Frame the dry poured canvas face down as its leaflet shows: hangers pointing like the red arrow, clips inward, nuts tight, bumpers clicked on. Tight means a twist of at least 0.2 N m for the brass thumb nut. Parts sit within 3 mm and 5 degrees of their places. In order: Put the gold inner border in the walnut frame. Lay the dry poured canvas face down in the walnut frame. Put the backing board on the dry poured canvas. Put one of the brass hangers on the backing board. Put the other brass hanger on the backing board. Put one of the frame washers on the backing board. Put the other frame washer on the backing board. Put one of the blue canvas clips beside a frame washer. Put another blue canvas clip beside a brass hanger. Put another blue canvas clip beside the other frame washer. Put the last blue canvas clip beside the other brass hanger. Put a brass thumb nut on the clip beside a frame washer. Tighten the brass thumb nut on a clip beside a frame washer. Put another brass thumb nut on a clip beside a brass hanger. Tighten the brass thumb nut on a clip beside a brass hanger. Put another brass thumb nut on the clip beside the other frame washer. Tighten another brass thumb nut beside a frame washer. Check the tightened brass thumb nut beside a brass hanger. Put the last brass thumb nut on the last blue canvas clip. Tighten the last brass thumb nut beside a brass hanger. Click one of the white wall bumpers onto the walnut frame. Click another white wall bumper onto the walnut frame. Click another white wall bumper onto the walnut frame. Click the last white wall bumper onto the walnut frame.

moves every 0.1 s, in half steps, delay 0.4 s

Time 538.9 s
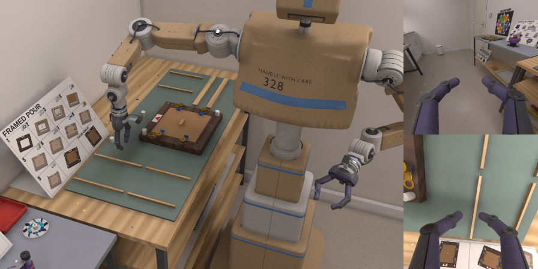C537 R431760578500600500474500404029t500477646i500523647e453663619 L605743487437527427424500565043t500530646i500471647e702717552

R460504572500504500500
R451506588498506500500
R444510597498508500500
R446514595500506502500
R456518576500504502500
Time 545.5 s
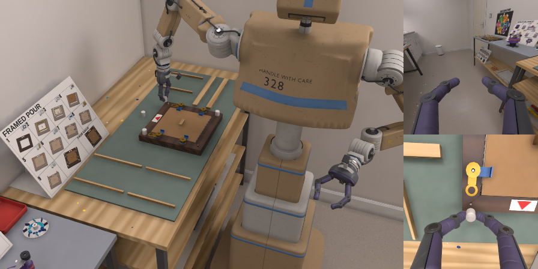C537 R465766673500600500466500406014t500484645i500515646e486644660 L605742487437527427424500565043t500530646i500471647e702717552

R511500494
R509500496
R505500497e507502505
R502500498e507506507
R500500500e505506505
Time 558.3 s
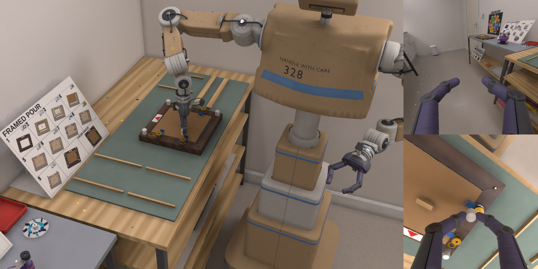C537 R491762602500600500517500401014t500485646i500516646e477665646 L618742504432527432429500571043t500530646i500471647e720717561

R504506499
hold
hold
hold
hold
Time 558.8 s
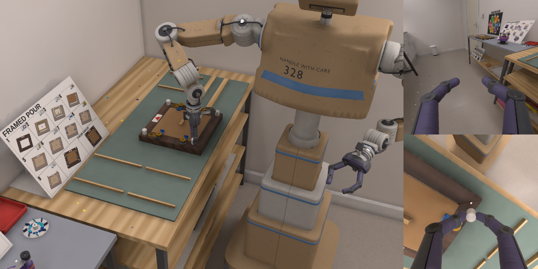C537 R500765593500600500517500401014t500485646i500516646e476674634 L618742504432527432429500571043t500530646i500471647e721717561

hold
hold
R502498502
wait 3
R505498503
R509498502e499496494
R511500504
R513500501
R513500503
R513500503
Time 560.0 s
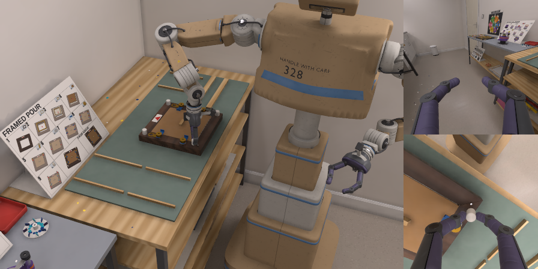C537 R500766593500600500517500401014t500485646i500516646e476674634 L618742504432527432429500571043t500530646i500471647e721717561

R513500503
R513500503
R509502502
R504502501
R500502500
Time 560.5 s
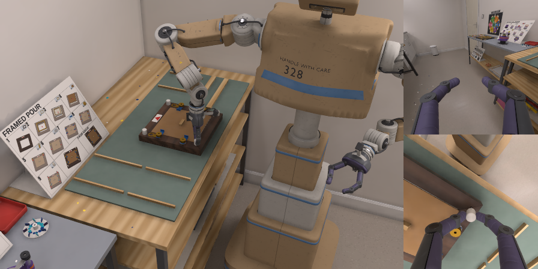C537 R503766593500600500517500401014t500485646i500516646e475674633 L618742504432527432429500571043t500530646i500471647e721716561

hold
R500502502
R502502502
R502504502
R502504502
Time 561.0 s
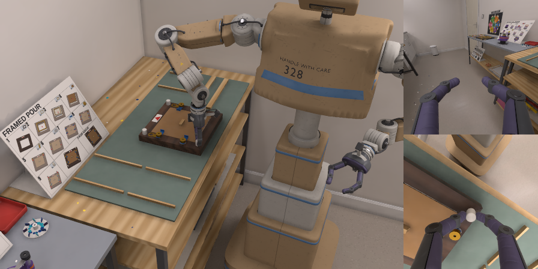C537 R504768593500600500517500401014t500485646i500516646e476675632 L618742504432527432429500571043t500530646i500471647e721716561

hold
hold
hold
Rt500514494i500480491
R502502502t500522489i500469484
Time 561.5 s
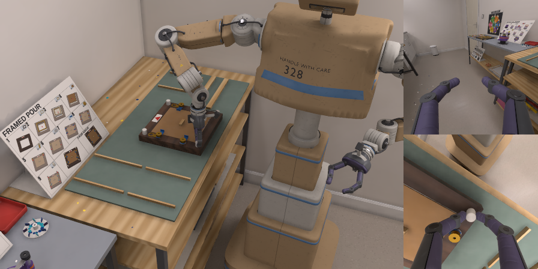C537 R504769594500600500517500401014t500485646i500516646e476676632 L618742504432527432429500571043t500530646i500471647e721716561

R502506502t500523488i500468482
R500508500
R500508500t500522489
R502508502i500468483
R502510502
hold
R502506502
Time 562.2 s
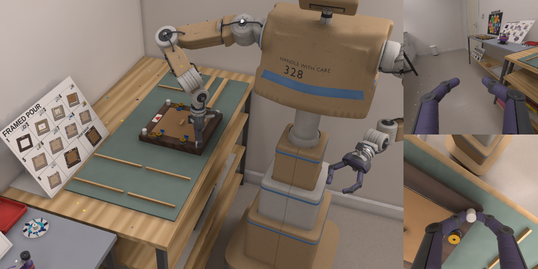C537 R504770594500600500517500401012t500486645i500515646e476676632 L619742504432527432429500571043t500530646i500471647e721716561

R502502502
R502496502
R502494502
R502494502
hold
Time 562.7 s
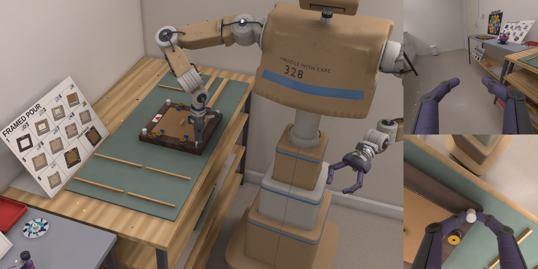C537 R504770594500600500517500401012t500486645i500515646e476676632 L619743504432527432429500571043t500530646i500471647e720717561

R502494502
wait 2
R502496502t500511496i500482493
Rt500501500i500499500
R502494502t500498500i500502500
R502488502t500500499i500500499
R502476500t500498499i500501499
R500464500t500500499i500499500
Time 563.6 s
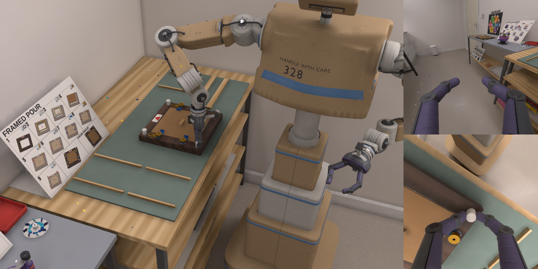C537 R504770594500600500517500401014t500485645i500516646e476676632 L618742504432527432429500571043t500530646i500471647e721716561

R498450498t500487500i500512500
R495440497t500479501i500520501
R488436492
R479434486e496466499
R476436481t500496500i500505500e493454495
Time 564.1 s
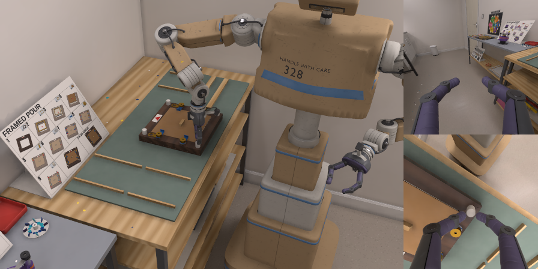C537 R504764594500600500517500401018t500483645i500518646e475674632 L618742504432527432429500571043t500530646i500471647e721716561

R473440479e495452495
R471444479e499454496 Le500498500
R476458484e499464496
R483470489e499476496
R493482493e497488496
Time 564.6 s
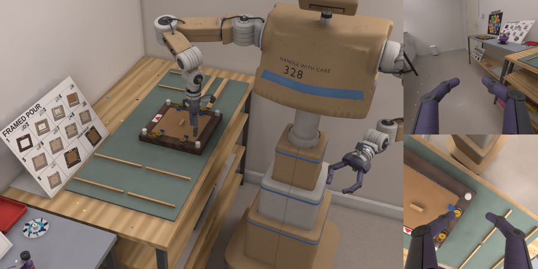C537 R498746589500600500517500401059t500462646i500537647e474663633 L618742504432527432429500571043t500530646i500471647e721716561

Re499492496
hold
hold
hold
hold
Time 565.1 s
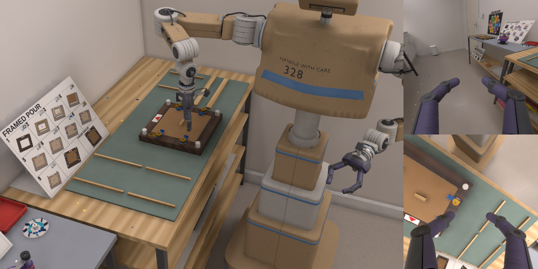C537 R493739586500600500517500401059t500462646i500538647e474657632 L618742504432527432429500571043t500530646i500471647e721717561

hold
hold
hold
hold
hold
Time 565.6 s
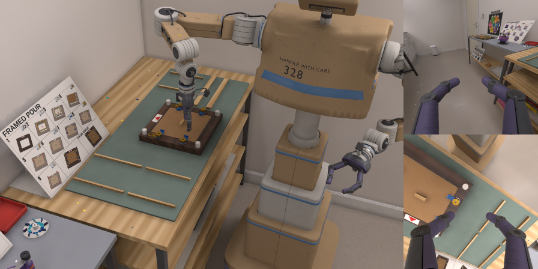C537 R493739586500600500517500401059t500462646i500538647e474657632 L618742504432527432429500571043t500530646i500471647e721717562

hold
hold
hold
hold
hold
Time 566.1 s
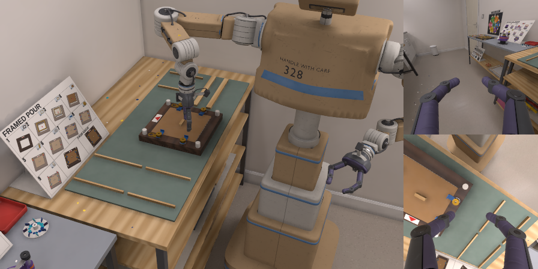C537 R493740586500600500517500401059t500462646i500538647e474657632 L618742504432527432429500571043t500530646i500471647e721717561

done
